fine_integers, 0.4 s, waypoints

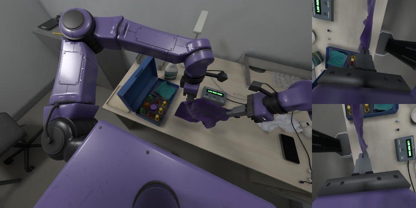R 404 -192 284, -2 41 -91, 100 3 0, 2. L 397 -13 292, 0 -21 -98, -100 -3 0, 3. Base. Head 25 62. Camera 108 27 697, 43 20 -88, 42 -91 0
40444,-19196,28352,-19498,-20168,-4164,204,39721,-1305,29212,21477,-20744,2208,264,0,0,0,4347,10822

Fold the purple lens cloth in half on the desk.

39489,-20282,26499,-19934,-20633,-3484,327,38799,-1808,27438,21928,-21218,1370,86,0,-3,0,4344,10821
